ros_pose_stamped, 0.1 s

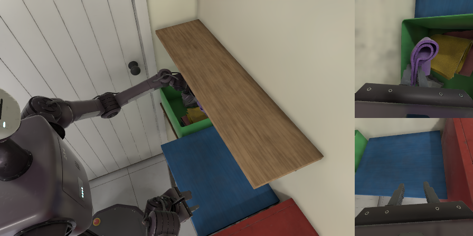R 450 -118 930, 65 16 -75, 12 -99 -10, 46. L 732 361 895, 60 0 -80, -80 1 -60, 11. Base. Camera 335 -364 1800, 20 58 -79, 93 -38 -5
right_pose: {position: {x: 0.4504, y: -0.1176, z: 0.9302}, orientation: {x: -0.934, y: -0.040, z: -0.348, w: 0.068}}
right_gripper: {position: 0.0458}
left_pose: {position: {x: 0.7317, y: 0.3607, z: 0.8946}, orientation: {x: -0.669, y: 0.674, z: -0.222, w: 0.222}}
left_gripper: {position: 0.0114}
base: {forward: 0.0000, left: 0.0000, turn_left: 0.000}

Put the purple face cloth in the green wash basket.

right_pose: {position: {x: 0.4506, y: -0.1179, z: 0.9300}, orientation: {x: -0.934, y: -0.040, z: -0.348, w: 0.069}}
left_pose: {position: {x: 0.7347, y: 0.3603, z: 0.8901}, orientation: {x: -0.670, y: 0.675, z: -0.219, w: 0.219}}
left_gripper: {position: 0.0059}
